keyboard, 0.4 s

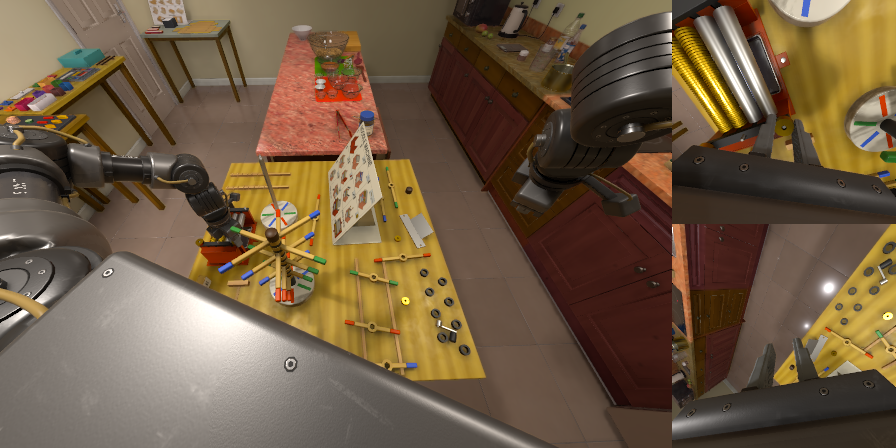R 392 340 304, 42 86 28, -60 49 -63, 26. L -341 646 400, 0 100 0, 85 0 -53, 23. Base. Head 22 54. Camera 759, 0 81 59, 100 0 0

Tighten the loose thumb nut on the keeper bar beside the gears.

L> e46 x6
